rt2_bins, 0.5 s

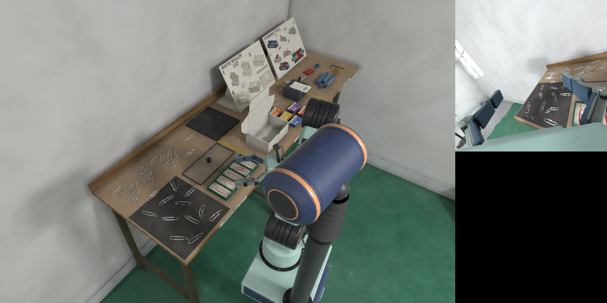R 304 -176 268, 86 49 -12, 46 -86 -19, 138. Base. Camera -94 554 1186, 36 -62 -70, -87 -49 -2

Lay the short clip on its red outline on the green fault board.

0 167 158 98 108 148 156 85 128 128 128
